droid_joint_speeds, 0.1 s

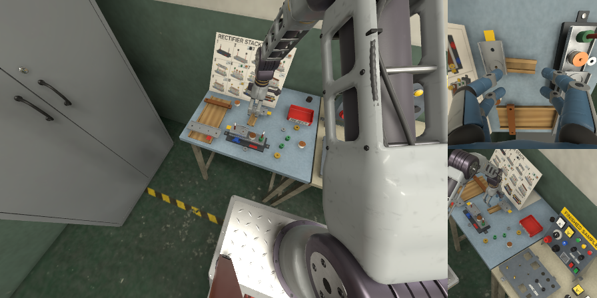R joints -22 53 91 0 36 -157, 764 234 919, 0 0 -100, -100 1 0, 64, tips 18 -40 146, 18 40 146, -18 40 146, -18 -40 146. Torso joints 548. Camera 187 210 1502, 46 15 -88, 31 -95 0

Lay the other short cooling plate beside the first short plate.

[0.19, 0.36, -0.58, 0.04, 0.21, -0.27, 0.49, 0.000, 0.000, 0.000, 0.000, 0.000, 0.000, 0.000, 0.000, 0.000, 0.000, 0.000, 0.000, 0.000]
